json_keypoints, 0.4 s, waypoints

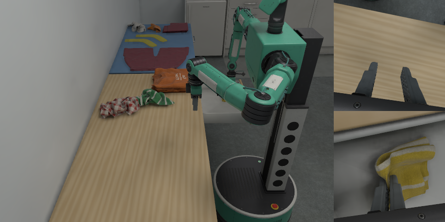R 127 -536 710, 1 25 -97, 0 97 25, 4. L 461 283 1125, 1 0 -100, -1 100 0, 38. Base. Camera 548 1454 1896, 3 -82 -57, -100 -2 -3
{"right": {"points": [125.7, -565.8, 826.4, 127.0, -547.3, 707.3, 127.1, -524.5, 713.2]}, "left": {"points": [459.9, 283.1, 1244.6, 460.8, 311.7, 1124.4, 461.3, 253.3, 1124.7]}, "base": [0.0, 0.0, 0.000]}

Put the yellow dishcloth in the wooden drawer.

{"right": {"points": [127.8, -577.7, 819.2, 128.8, -567.6, 699.1, 128.9, -545.6, 703.0]}, "left": {"points": [459.8, 283.3, 1244.5, 460.7, 311.9, 1124.4, 461.1, 253.5, 1124.7]}, "base": [0.1, 0.0, 0.000]}
